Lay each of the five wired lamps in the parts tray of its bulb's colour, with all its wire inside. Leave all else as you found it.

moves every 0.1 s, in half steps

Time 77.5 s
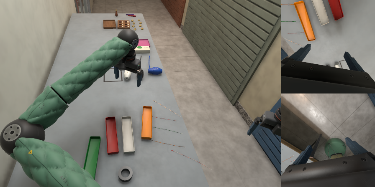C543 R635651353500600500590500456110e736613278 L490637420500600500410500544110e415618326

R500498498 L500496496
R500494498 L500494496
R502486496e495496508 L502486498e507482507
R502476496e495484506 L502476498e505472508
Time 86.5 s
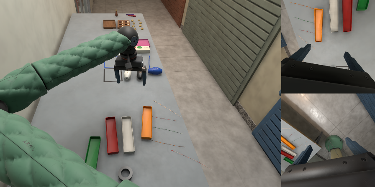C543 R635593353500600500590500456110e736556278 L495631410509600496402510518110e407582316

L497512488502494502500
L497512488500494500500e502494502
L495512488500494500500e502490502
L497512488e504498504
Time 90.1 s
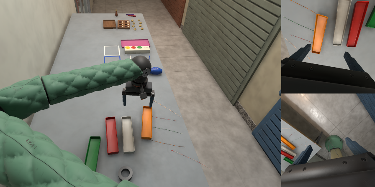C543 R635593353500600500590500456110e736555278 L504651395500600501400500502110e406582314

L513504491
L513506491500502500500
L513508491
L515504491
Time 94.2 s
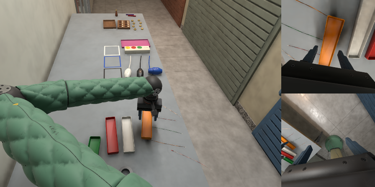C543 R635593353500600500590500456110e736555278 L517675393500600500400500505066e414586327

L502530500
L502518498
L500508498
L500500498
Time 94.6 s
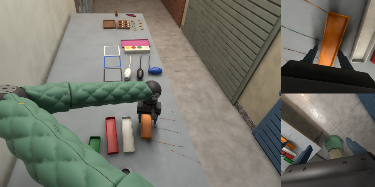C543 R635593353500600500590500456110e736555278 L517680393500600500400500505066e415587328

hold
L500496498500500500481
hold
hold
hold
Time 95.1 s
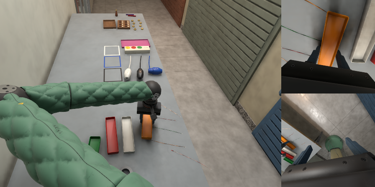C543 R635593353500600500590500456110e736555278 L517681393500600500400500505049e415587328

hold
hold
L502496496500500500496
L502490496
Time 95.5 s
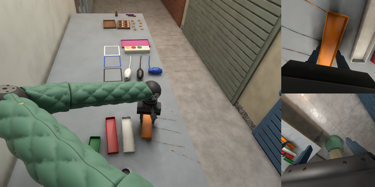C543 R635593353500600500590500456110e736555278 L517681393500600500400500505049e415587328

L500480498
L500462498
L500446496
L496440504
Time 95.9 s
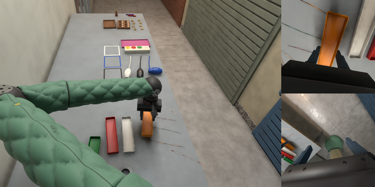C543 R635593353500600500590500456110e736555278 L517674393500600500400500505049e413586327

L490444519
L481460536
L471482552
L464494563
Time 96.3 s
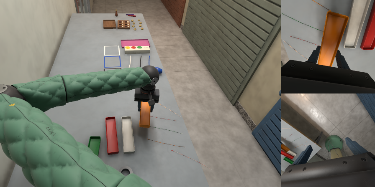C543 R635593352500600500590500456110e736555278 L512665401500600500400500505049e413584326

L462498571
L459496575e516498525
L459494573
L460492571502500500500
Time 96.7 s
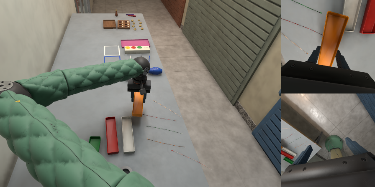C543 R635593353500600500590500456110e736555278 L503666418500600499400500505049e415584329

L464496561
L471502552
L479514536
L486528523
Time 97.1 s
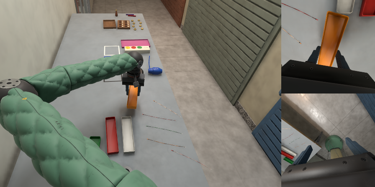C543 R635593353500600500590500456110e736555278 L497667430500600500400500505049e418585333

L495538508
L500544498
L502542496
L502532498
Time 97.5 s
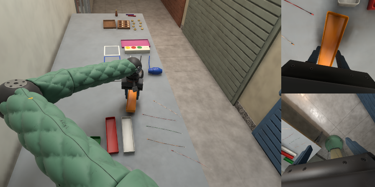C543 R635593353500600500590500456110e736555278 L496677431500600500400500505049e420587335

L500520498
L500508498
L500502496
L500500496500500500513
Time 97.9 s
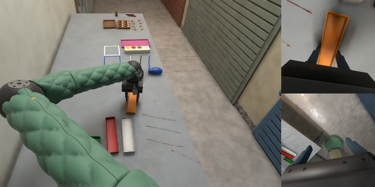C543 R635593353500600500590500456110e736555278 L496681431500600500400500505049e420588335

hold
hold
hold
hold
hold
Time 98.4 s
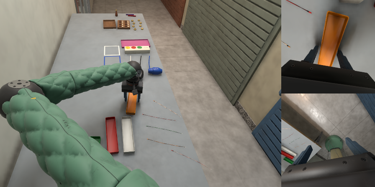C543 R635593353500600500590500456110e736555278 L496681431500600500400500505062e420588335

hold
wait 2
L500484498
L500470498
L500452498
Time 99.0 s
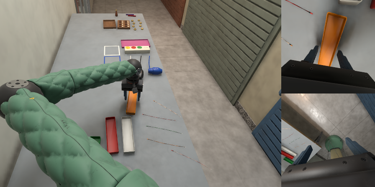C543 R635593353500600500590500456110e736555278 L496677431500600500400500505062e420588335

L502438496500498500474
L515430493500492500500e505484508
L529434489500486500500e513490515
L545454486500476500500e520500524
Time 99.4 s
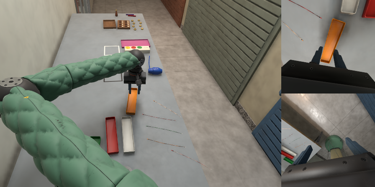C543 R635593352500600500590500456110e736555278 L500664430500600500400500497036e419585334

L558482481500470500500e525504530
L570492478500466500500
L572494476500464500500
L577494475500464500500
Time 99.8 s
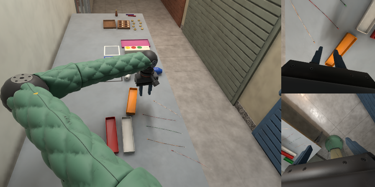C543 R635593353500600500590500456110e736555278 L515663426500600500404500471036e423585339

L575492474500464500500
L577492475500462500500
L574492476500462500500e542504542
L574494476500464500500e544502542
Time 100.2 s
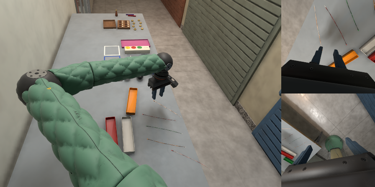C543 R635593353500600500590500456110e736555278 L532662421500600500417500445036e430586346

L572492478500464500500
L568492478500466498500
L560492479500470498500
L548494482500478500500
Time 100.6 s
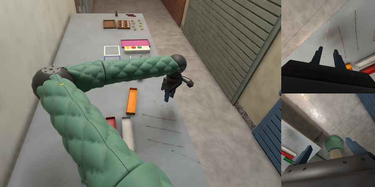C543 R635593353500600500590500456110e736554278 L546661417500600500432500426036e437587352

L533496487500484500500
L517496491
L504496496500498500500
hold
hold
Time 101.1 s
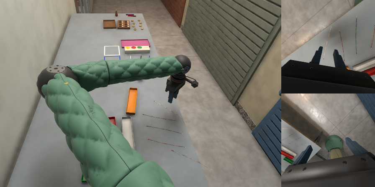C543 R635593353500600500590500456110e736554278 L549661416500600500437500423036e439587354

L495524508500500500479
L488554517500498500500e515512511
L482568521
L484560521
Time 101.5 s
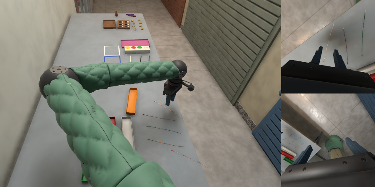C543 R635593353500600500590500456110e736555278 L546671419500600499437500422036e440589355

L491550511
L498536500
L500522496
L500512496
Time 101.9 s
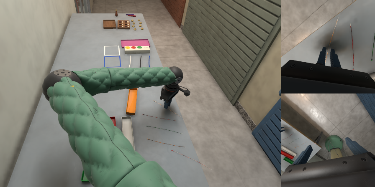C543 R635593353500600500590500456110e736555278 L545681421500600500437500422015e441592355

L500504498
hold
hold
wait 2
L502496498
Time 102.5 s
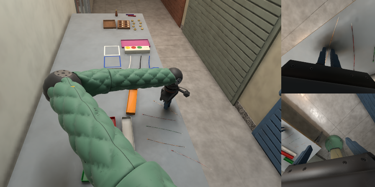C543 R635593353500600500590500456110e736555278 L545682421500600500437500422015e441593355

hold
L502496496
hold
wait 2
L500498498
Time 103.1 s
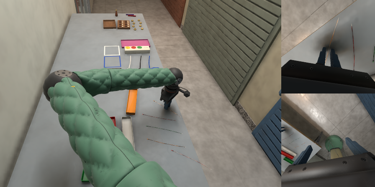C543 R635593353500600500590500456110e736555278 L545682421500600500437500422015e442593355

L500502498
L500506498
L500508498
L500508498
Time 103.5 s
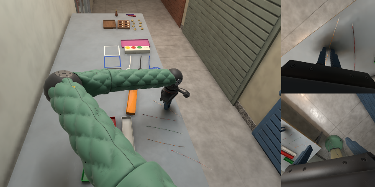C543 R635593352500600500590500456110e736555278 L545683421500600500437500422015e442593355

L500496498
hold
hold
hold
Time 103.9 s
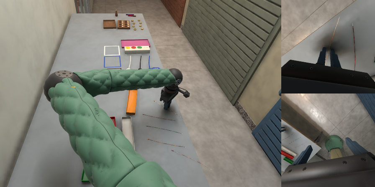C543 R635593353500600500590500456110e736555278 L545683421500600500437500422015e442593355

hold
hold
L502496496500500500493
hold
hold
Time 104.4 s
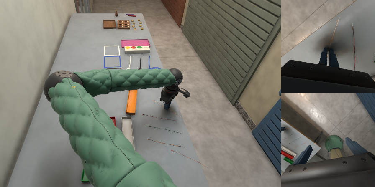C543 R635593353500600500590500456110e736555278 L545683421500600500437500422007e442593355

L500496498
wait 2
L500496498502498500497
hold
L500496496500500500500
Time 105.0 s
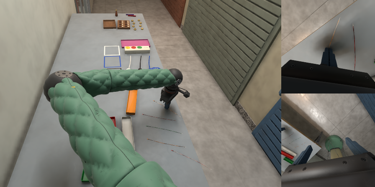C543 R635593353500600500590500456110e736555278 L545683421500600500438500422001e442593355

hold
hold
L500484498
L500470498
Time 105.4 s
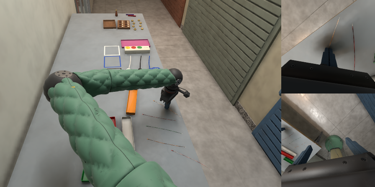C543 R635593353500600500590500456110e736555278 L545682421500600500438500422001e441593355

L502454498
L500440498500502500500
L488430497500508500500
L476432498500516500500
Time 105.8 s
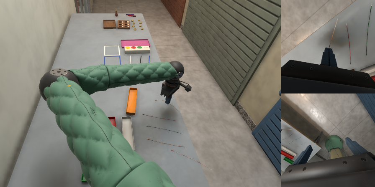C543 R635593353500600500590500456110e736555278 L544671421500600500436500424001e439590353

L460446502500524500500
L447468505500530502500e479484484
L437484506500534500500
L433492506500536500500
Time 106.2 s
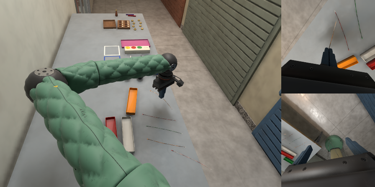C543 R635593353500600500590500456110e736555278 L533663423500600500420500439001e432586348

L431496504500536500500
L431496504500538502500
L429496506500538502500
L431496506500536500500
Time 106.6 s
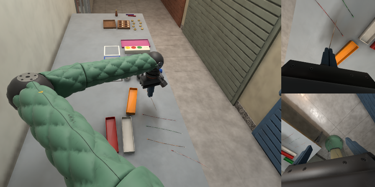C543 R635593353500600500590500456110e736555278 L518663424500600500407500464001e425586340

L431496506502536500500
L433496506502536500500
L437496505500534500500
L444496503500530502500
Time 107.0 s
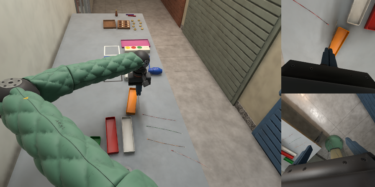C543 R635593353500600500590500456110e736555278 L503663426500600500400500491001e418585333

L458496502500524502500
L470496501500518500500
L486496501
hold
